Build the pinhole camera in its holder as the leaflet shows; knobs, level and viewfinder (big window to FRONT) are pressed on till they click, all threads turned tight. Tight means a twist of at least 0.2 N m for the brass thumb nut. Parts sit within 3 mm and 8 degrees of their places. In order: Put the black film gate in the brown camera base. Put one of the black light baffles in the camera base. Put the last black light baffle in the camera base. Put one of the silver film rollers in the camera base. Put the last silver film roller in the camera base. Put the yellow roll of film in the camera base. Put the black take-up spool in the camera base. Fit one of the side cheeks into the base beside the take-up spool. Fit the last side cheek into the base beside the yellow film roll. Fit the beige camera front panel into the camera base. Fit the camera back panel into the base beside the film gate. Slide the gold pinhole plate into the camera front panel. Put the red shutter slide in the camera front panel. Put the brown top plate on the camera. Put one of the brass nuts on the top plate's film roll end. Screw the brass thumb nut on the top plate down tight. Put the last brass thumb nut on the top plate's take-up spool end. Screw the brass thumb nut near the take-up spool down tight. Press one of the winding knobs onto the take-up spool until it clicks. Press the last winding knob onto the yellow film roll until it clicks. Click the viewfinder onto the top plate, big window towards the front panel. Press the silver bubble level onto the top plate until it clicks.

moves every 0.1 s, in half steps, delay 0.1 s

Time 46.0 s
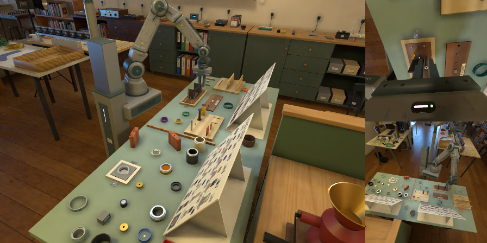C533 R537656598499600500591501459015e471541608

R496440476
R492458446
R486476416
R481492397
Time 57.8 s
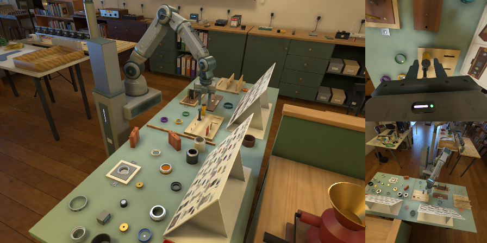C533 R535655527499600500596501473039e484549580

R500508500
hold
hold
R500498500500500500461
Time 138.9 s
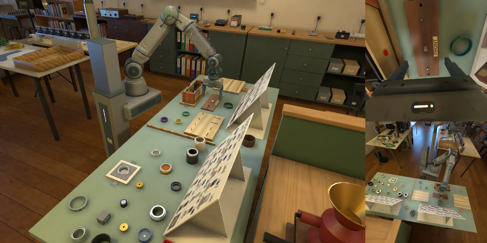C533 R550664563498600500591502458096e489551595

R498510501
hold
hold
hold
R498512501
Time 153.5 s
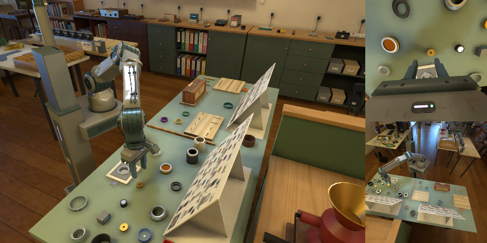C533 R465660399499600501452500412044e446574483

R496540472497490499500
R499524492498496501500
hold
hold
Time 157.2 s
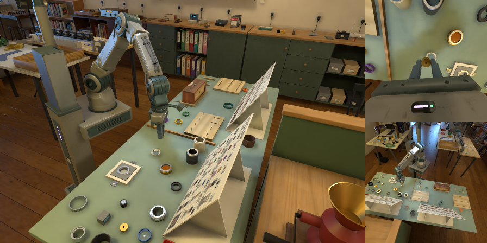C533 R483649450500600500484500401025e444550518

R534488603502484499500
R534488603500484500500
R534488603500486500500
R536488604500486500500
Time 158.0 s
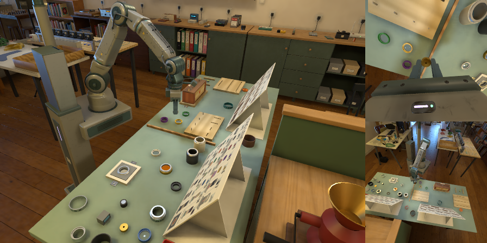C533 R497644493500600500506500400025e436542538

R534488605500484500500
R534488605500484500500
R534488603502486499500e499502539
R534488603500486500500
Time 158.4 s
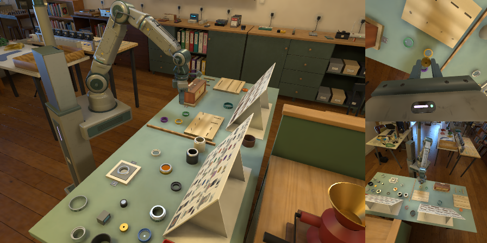C533 R504642514500600500517500401025e434541545

R534488603500486500500
R534488603500484500500
R534490603502484499500
R534490605502484499500
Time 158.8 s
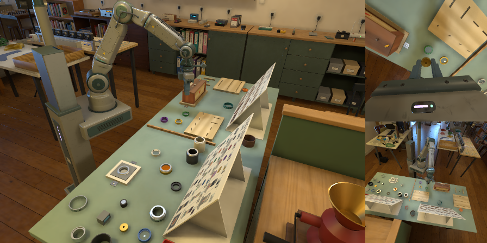C533 R511640535500600499527499404025e435542552

R534488603500486500500
R534488603500486500500
R534490603500486500500
R534488603502484499500
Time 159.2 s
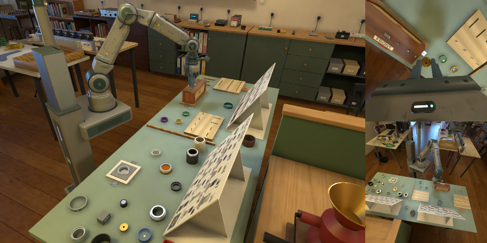C533 R519637556500600499537499407025e438545559

R534488603502484499500
R534488603500484500500
R534490603500486500500
R534494603500486500500
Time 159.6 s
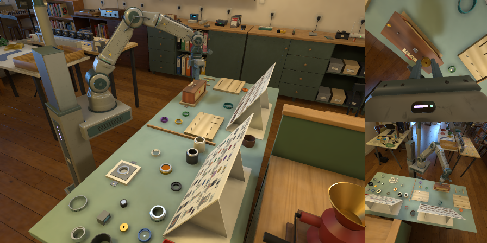C533 R526635577500600499547500412025e443551567

R532502599502486499500
R529518589502486499500
R524534574500488500500
R514544546
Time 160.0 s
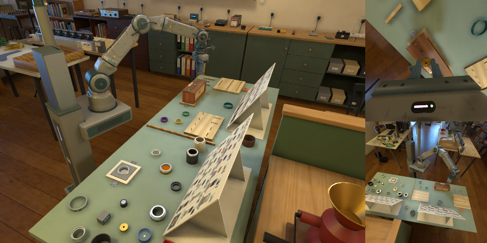C533 R532636597500600500556500417025e449560575

R507542521
R501524502
hold
hold
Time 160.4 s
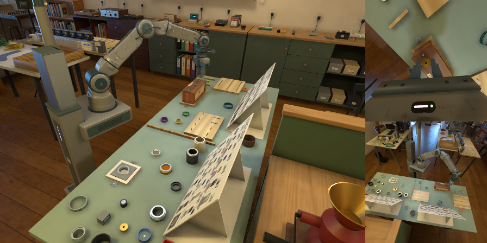C533 R535643604500600499558500419025e453566579

hold
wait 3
R503500508501500497500
R505502513
R504502511
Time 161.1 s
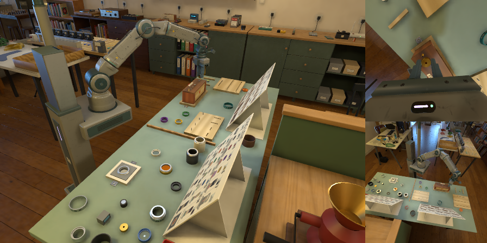C533 R535643604500600500558500418025e453565579

hold
hold
hold
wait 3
R503500508
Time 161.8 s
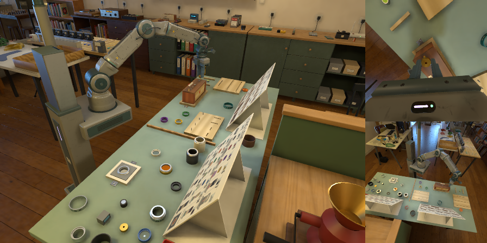C533 R535644605501600500558499418025e453566579

R505500513
R504500511
hold
hold
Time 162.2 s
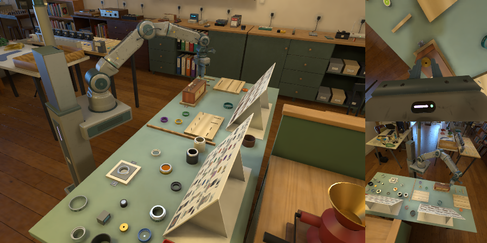C533 R536644607501600500558499418025e454567580

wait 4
R500500500
R500502500
R498504501
R498508501
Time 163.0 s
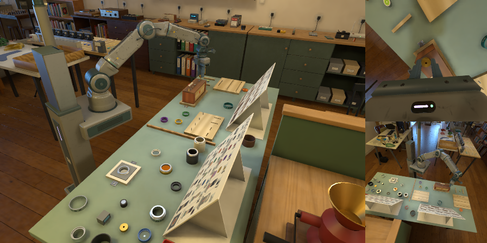C533 R536644607501600500558499418025e454567580

R500510500
R500512500
R500512500
R500508500
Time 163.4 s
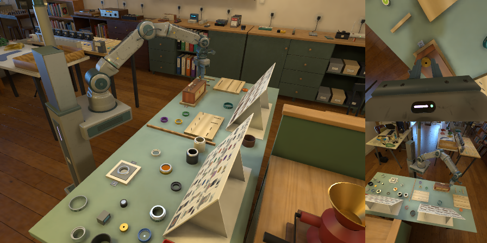C533 R536646607501600500558499418025e454568580

R500506500
R500504500
R500504500
hold
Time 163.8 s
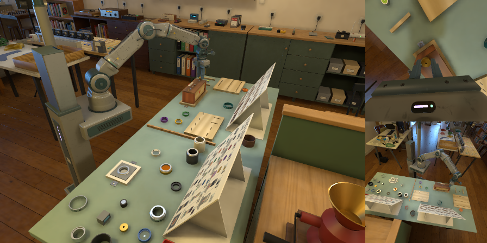C533 R536647607501600500558499418025e454568580

hold
R500502500501546502500
R500504500501592502500e493510523
R500504500501614502500
R500504500501618502500
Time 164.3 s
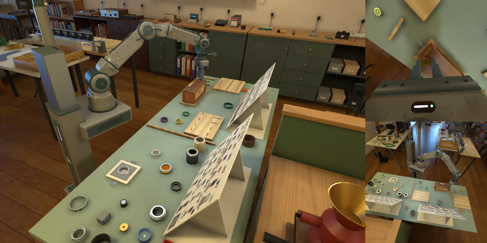C533 R536647607500600500531500405025e454569582

R500504500503618501500
R500504500502618499500
R500504500500618500500
R500504500501618502500
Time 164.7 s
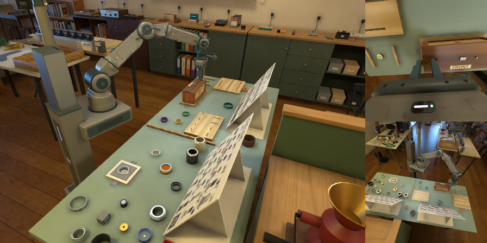C533 R536647607500600500450500413025e452571587

R500504500501618502500
R499504498500618500500e491518529
R499504498500618500500
R499504498500618500500
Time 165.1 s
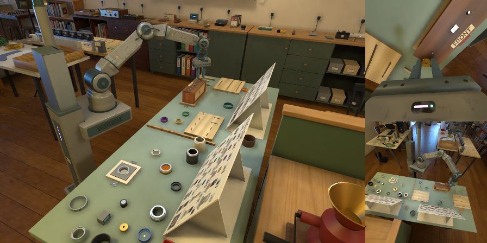C533 R536647607500600500402500479025e450574592

R499504498501618502500
R499504498501618502500
R499504498501618502500
R499504498500612500500
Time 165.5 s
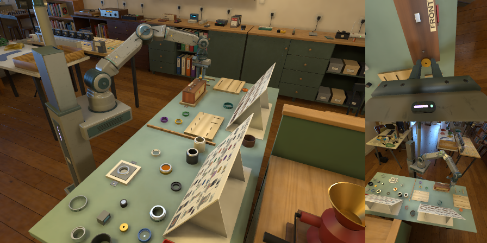C533 R536647607500600500419500558025e449577596

R500504500500572500500
R500504500500530500500
hold
hold
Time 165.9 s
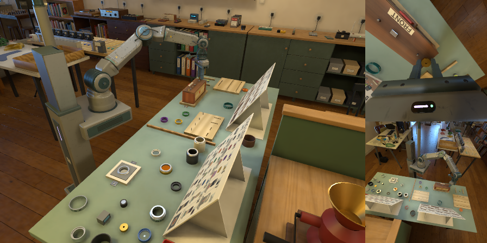C533 R536647607501600500459500591025e449579598

R500500500
hold
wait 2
R500500500500500500510
R500500500500500500506
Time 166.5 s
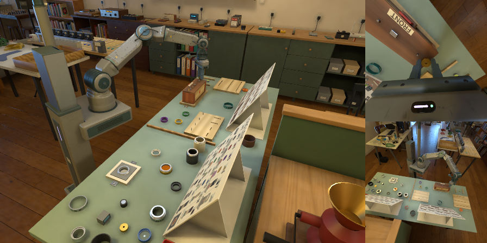C533 R536647607501600500460500591027e448579598

R500500500500496500500
R500500500498462501500
R499500498499418503500
R499500498499390503500
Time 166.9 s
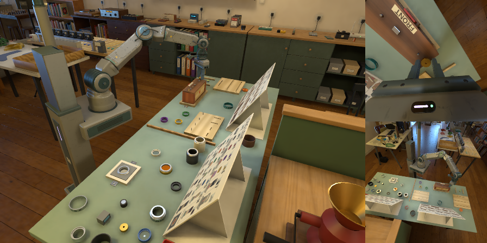C533 R536647607500600499444501583031e449578598

R499500498500382500500
R500498500500382500500
R498500501500382500500
R500500500500382500500
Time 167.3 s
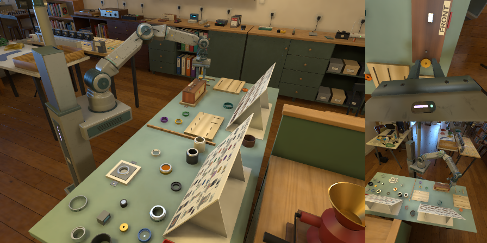C533 R536647607499600499401500514031e450575593

R498500501500382500500
R500498500500384500500e507490483
R500498500500384500500
R500500500500382500500
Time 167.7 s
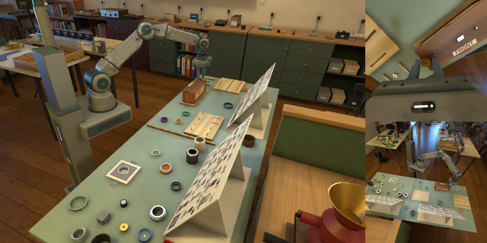C533 R536647607500600499423499436031e451572589

R500500500500382500500
R502500499500382500500
R500500500500382500500
R500500500500382500500
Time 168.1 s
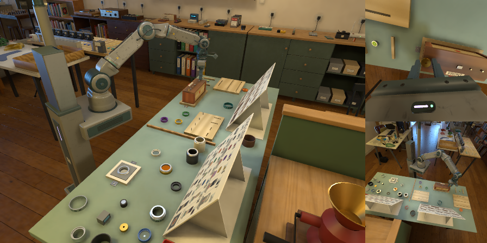C533 R536647607500600499497499400031e453570584

R499498498500382500500
R500500500500382500500
R500500500500384500500
R500500500500384500500
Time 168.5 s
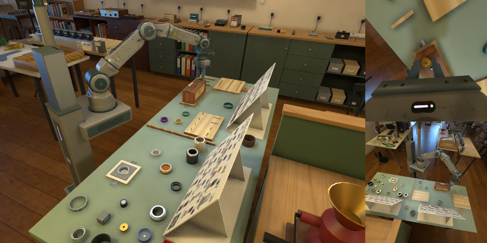C533 R536647607500600500573500431031e455569579

R500500500500382500500e507498483
R500500500500382500500
R498500501500382500500
R499498498500382500500
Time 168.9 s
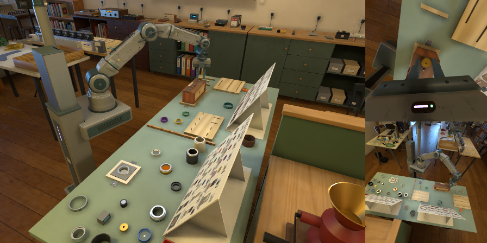C533 R536648607499600499600501508031e457568575

R500498500500382500500
R500500500502382499500
R500502500502384499500
R499500498500384500500
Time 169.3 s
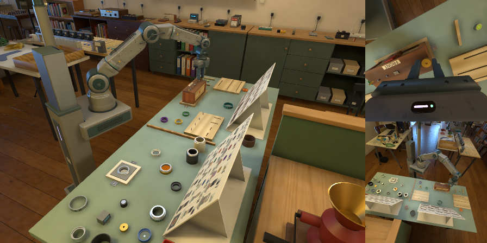C533 R536647607499600500560501580031e459568570

R498500501500386500500
R500500500500420500500
R502500499502464499469
R501500502
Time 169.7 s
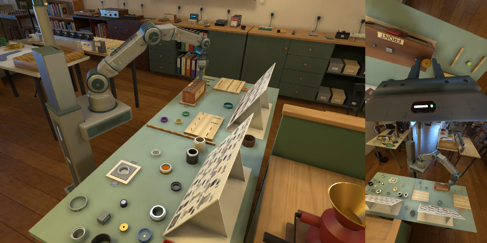C533 R536647607499600499498501600031e461569566

R500500500500500500500
hold
R500500500500504500500
R500500500500540500500
